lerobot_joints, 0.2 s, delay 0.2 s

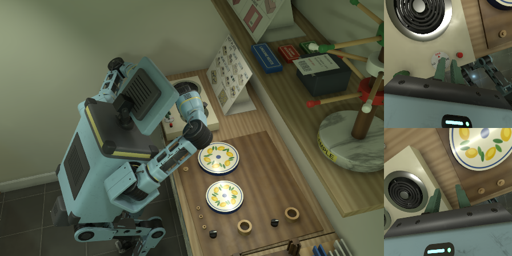R joints 153 4 -102 91 -71 84 108, 486 38 134, 16 -7 -99, -43 -90 -1, 36. L joints 135 62 -79 138 -83 83 36, 404 192 116, 24 -24 -94, -68 -73 1, 14. Torso joints 281. Base. Camera -25 -1182 1420, 27 66 -70, 90 -43 -6
{"right_j1.pos": 153.5, "right_j2.pos": 4.1, "right_j3.pos": -101.8, "right_j4.pos": 90.6, "right_j5.pos": -70.8, "right_j6.pos": 83.9, "right_j7.pos": 108.2, "right_grip.pos": 33, "left_j1.pos": 134.9, "left_j2.pos": 61.6, "left_j3.pos": -79.5, "left_j4.pos": 138.2, "left_j5.pos": -83.4, "left_j6.pos": 82.7, "left_j7.pos": 35.6, "left_grip.pos": 13, "t1.pos": 280.8, "forward.pos": 0.0, "left.pos": 0.0, "turn_left.pos": 0.0}

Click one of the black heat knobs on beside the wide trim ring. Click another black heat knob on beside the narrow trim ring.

{"right_j1.pos": 153.5, "right_j2.pos": 3.9, "right_j3.pos": -101.8, "right_j4.pos": 90.4, "right_j5.pos": -70.8, "right_j6.pos": 83.9, "right_j7.pos": 108.2, "right_grip.pos": 33, "left_j1.pos": 134.9, "left_j2.pos": 61.8, "left_j3.pos": -79.5, "left_j4.pos": 138.3, "left_j5.pos": -83.4, "left_j6.pos": 82.7, "left_j7.pos": 35.5, "left_grip.pos": 13, "t1.pos": 280.8, "forward.pos": -13.0, "left.pos": -13.9, "turn_left.pos": -9.9}
